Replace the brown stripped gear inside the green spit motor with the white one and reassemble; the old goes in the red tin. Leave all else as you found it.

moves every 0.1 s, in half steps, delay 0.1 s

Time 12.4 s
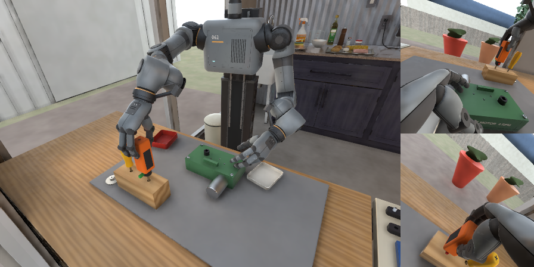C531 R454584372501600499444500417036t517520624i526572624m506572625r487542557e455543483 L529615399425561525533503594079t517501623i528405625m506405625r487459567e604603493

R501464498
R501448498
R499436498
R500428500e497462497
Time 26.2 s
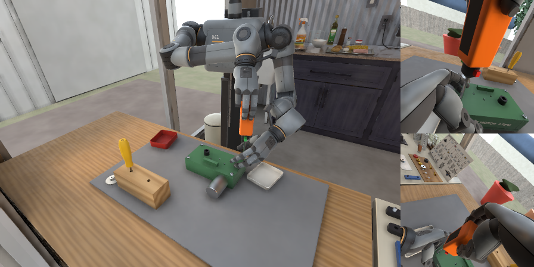C531 R535571397499600501485500401036t517520624i526572624m506572625r486542557e469543478 L530615399425561525533502594079t517501623i528405625m506406624r487459567e604603493

R481482512498498501500e474492505 Lm500500501
R445486539498492501500e428506525
R413492558500488500500e402520543 L501510502
R402494564502486499500e398524557
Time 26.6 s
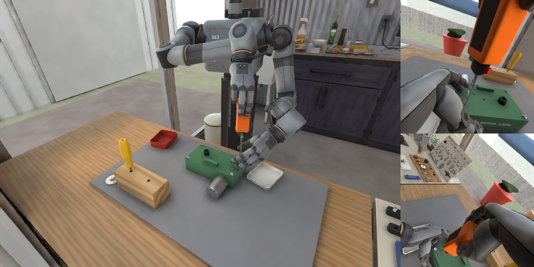C531 R527569403499600500488499401036t517520624i526572624m506572625r486542557e456545483 L530615399425561525533503594079t517501623i528405625m506406625r487459567e604604493

R404494563502486499500e406520563
R408496562500486500500e408516572 Lm500499500
R413500558500488500500
R420512554502490499500 L500510500
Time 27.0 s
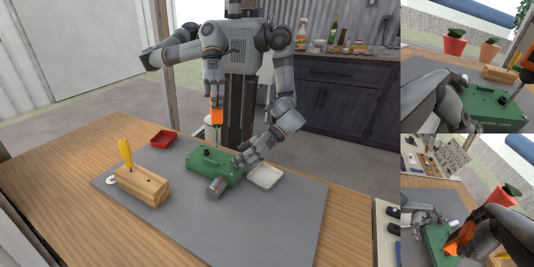C531 R507568416499600499498499400036t517520624i526572624m506572625r486542557e437549498 L530615399425561525533502594079t517501623i528405625m506405625r487459567e604603493

R442514538
R473508516502498501500
L502510499
Lm500499501
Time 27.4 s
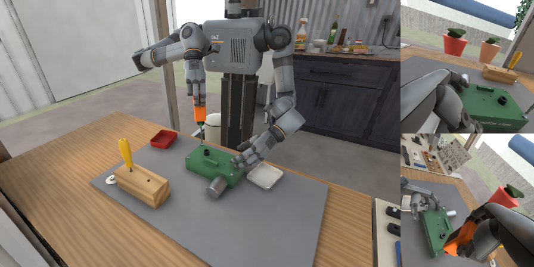C531 R497570423499600499502499400036t517520624i526572624m506572625r486542557e431550505 L529615399425561525533502594079t517501623i528405625m506405624r487459567e604603493

hold
R499502498
R501504498
R501510498 L500510500
